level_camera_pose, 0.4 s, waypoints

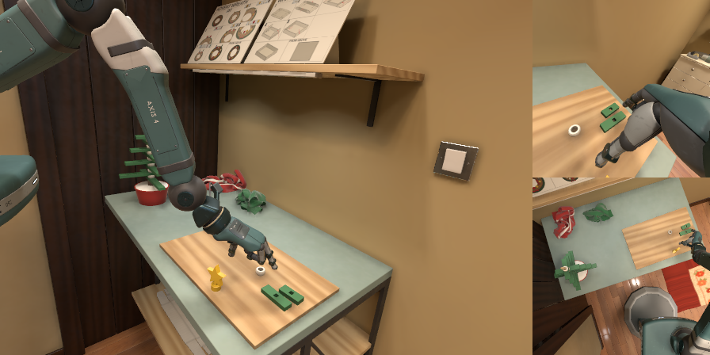R -2 403 608, 15 91 39, 93 0 -36, 68, tips 15 -10 124, 15 103 125, 7 43 74. Base. Camera 520, 2 30 95, 100 -8 0
R500601402515591539593500464068t500500500i500500500m500500500 B500500500

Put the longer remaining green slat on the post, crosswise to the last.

R508612400546567558579500438068t500501500
